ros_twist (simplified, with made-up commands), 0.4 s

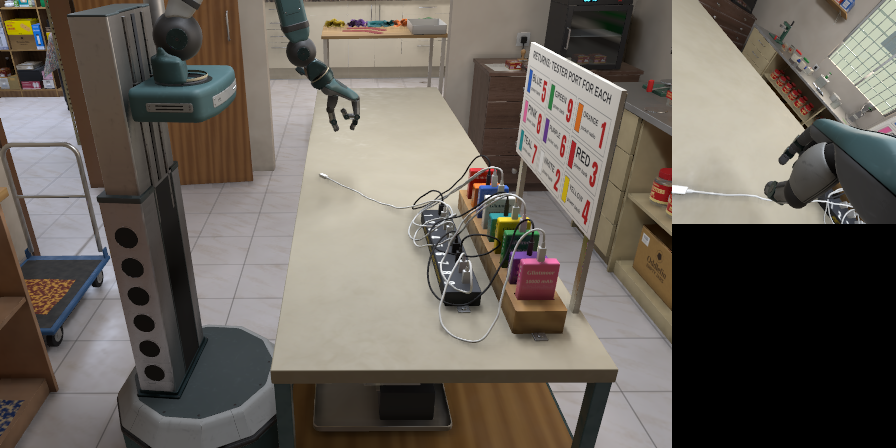R 446 140 185, 0 0 -100, 95 31 0, 17, tips 15 25 124, 15 69 125, 7 43 74. Base. Camera 580 -1345 639, -10 89 -45, 99 10 -1

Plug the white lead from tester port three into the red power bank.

twist: {linear: {x: 0.000, y: 0.000, z: 0.000}, angular: {x: 0.00, y: 0.00, z: 0.00}}
gripper: {position: 0.017}
thumb: {thumb_x: 0.000, thumb_y: 0.000, thumb_z: 0.000}
index: {index_x: 0.000, index_y: 0.000, index_z: 0.000}
middle: {middle_x: 0.000, middle_y: 0.000, middle_z: 0.000}
cmd_vel: {linear: {x: 0.025, y: 0.001}, angular: {z: 0.279}}
